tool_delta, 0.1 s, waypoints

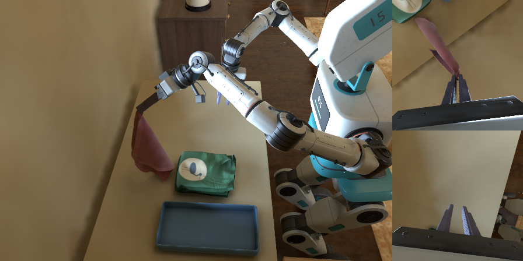R 75 888 1034, -14 99 1, 99 14 -8, 28. L -207 679 770, -78 63 0, -32 -39 -86, 8. Base. Camera 1790, -3 72 70, 100 5 0

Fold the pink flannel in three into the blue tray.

R500500500500500500500 L472487477499494523498 B500500500
